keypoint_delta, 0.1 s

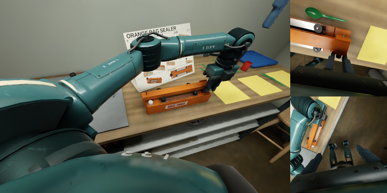R 270 44 198, 0 100 0, 82 0 -57, 110. L 297 336 375, -1 100 -1, 97 1 25, 23. Base. Head 34 46. Camera 428, 0 72 70, 100 0 0

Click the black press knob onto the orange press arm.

L499476501 B500500500
